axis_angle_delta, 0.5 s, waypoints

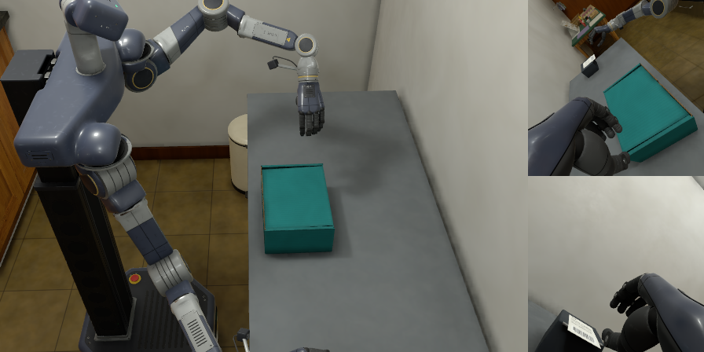R 570 -565 937, 88 -1 -47, 47 -1 88, 31, tips 15 24 124, 21 70 125, 4 70 125, -12 71 122, -28 73 109. L 567 149 1038, 0 0 -100, -2 100 0, 29, tips 15 -25 124, 21 -69 126, 4 -69 125, -12 -69 121, -27 -72 109. Base. Camera 415 -1113 2044, 2 72 -69, 100 -3 0

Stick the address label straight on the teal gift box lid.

right position: 0.0 0.0 -4.7; gripper: 3.2; thumb: 0.0 0.0 0.0; index: 0.0 -0.1 0.0; middle: 0.0 0.0 0.0; ring: 0.0 0.0 0.0; little: 0.0 0.1 0.0
left position: 0.0 0.0 -4.7; gripper: 2.9; thumb: 0.0 0.0 0.0; index: 0.0 0.0 0.0; middle: 0.0 0.0 0.0; ring: 0.0 0.0 0.0; little: 0.0 0.0 0.0
base: 0.0 0.0 0.0
